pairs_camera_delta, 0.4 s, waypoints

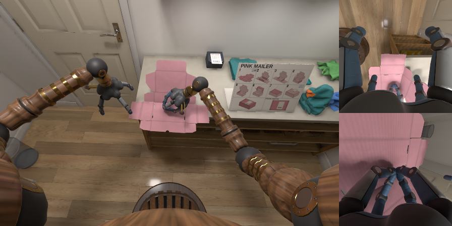R -20 -40 990, -63 38 67, -52 -86 -1, 4, tips 0 -11 177, 11 1 180, 1 13 181, -10 2 179. L -303 -75 906, 0 40 92, -74 -62 27, 195, tips 0 110 179, 110 0 179, 0 -110 179, -110 0 179. Base. Head 0 58. Camera 1677, 0 -53 -85

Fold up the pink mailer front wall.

R: position x=+2 y=-6 z=+3 rotation rx=-1.2 ry=-10.1 rz=-11.9 grip=-4 thumb thumb_x=+0 thumb_y=+2 thumb_z=-1 index index_x=-5 index_y=+1 index_z=-3 middle middle_x=+0 middle_y=-8 middle_z=-4 ring ring_x=+4 ring_y=+0 ring_z=-2 | L: position x=+74 y=+145 z=-23 rotation rx=+7.2 ry=+0.8 rz=-5.2 thumb thumb_x=+0 thumb_y=+0 thumb_z=+0 middle middle_x=+0 middle_y=+0 middle_z=+0 | base forward=+0 left=+0 turn_left=+0.0
